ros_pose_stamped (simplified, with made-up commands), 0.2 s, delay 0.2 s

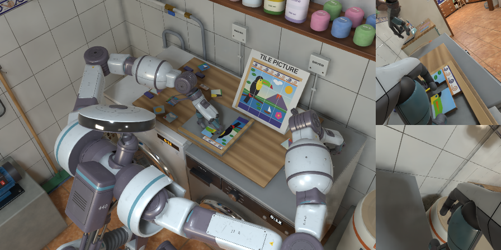R 703 -502 149, 1 -1 -100, 76 -65 1, 37, tips 23 18 142, 23 97 143, 9 54 93. L 597 -8 42, 1 -12 -99, -6 99 -12, 36, tips 21 -19 142, 23 -97 144, 8 -55 84. Base. Camera -248 -791 1314, 46 51 -73, 68 -73 -8
right_pose: {position: {x: 0.7035, y: -0.5022, z: 0.1493}, orientation: {x: 0.907, y: 0.421, z: 0.001, w: 0.006}}
right_gripper: {position: 0.0371}
right_thumb: {thumb_x: 0.0228, thumb_y: 0.0182, thumb_z: 0.1425}
right_index: {index_x: 0.0228, index_y: 0.0973, index_z: 0.1434}
right_middle: {middle_x: 0.0086, middle_y: 0.0541, middle_z: 0.0929}
left_pose: {position: {x: 0.5974, y: -0.0078, z: 0.0424}, orientation: {x: -0.028, y: 0.998, z: -0.062, w: 0.002}}
left_gripper: {position: 0.0364}
left_thumb: {thumb_x: 0.0208, thumb_y: -0.0194, thumb_z: 0.1418}
left_index: {index_x: 0.0226, index_y: -0.0973, index_z: 0.1438}
left_middle: {middle_x: 0.0085, middle_y: -0.0550, middle_z: 0.0844}
base: {forward: 0.0000, left: 0.0000, turn_left: 0.000}

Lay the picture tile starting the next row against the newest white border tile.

right_pose: {position: {x: 0.7037, y: -0.5023, z: 0.1492}, orientation: {x: 0.907, y: 0.420, z: 0.001, w: 0.006}}
right_gripper: {position: 0.0372}
right_thumb: {thumb_x: 0.0231, thumb_y: 0.0179, thumb_z: 0.1425}
right_index: {index_x: 0.0228, index_y: 0.0972, index_z: 0.1435}
right_middle: {middle_x: 0.0087, middle_y: 0.0542, middle_z: 0.0921}
left_pose: {position: {x: 0.5970, y: -0.0341, z: 0.0440}, orientation: {x: -0.028, y: 0.995, z: -0.099, w: 0.002}}
left_gripper: {position: 0.0372}
left_thumb: {thumb_x: 0.0228, thumb_y: -0.0184, thumb_z: 0.1428}
left_index: {index_x: 0.0220, index_y: -0.0976, index_z: 0.1438}
left_middle: {middle_x: 0.0085, middle_y: -0.0541, middle_z: 0.0925}
